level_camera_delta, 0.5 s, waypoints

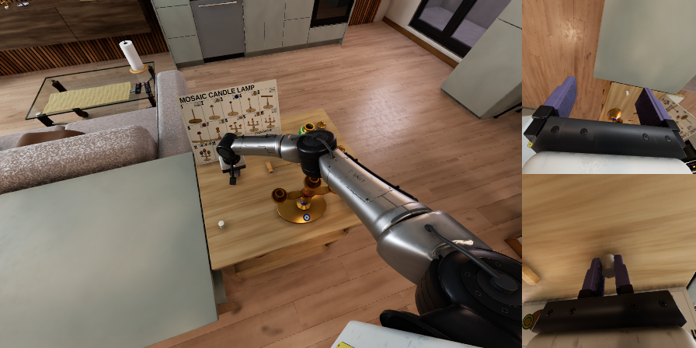R -115 718 469, 0 100 0, -96 0 -29, 19. L -405 309 -81, 0 100 0, -35 0 94, 94. Base. Camera 754, 0 84 54, 100 0 0

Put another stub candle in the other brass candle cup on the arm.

R532429472500479500481 L500500500 B500500500
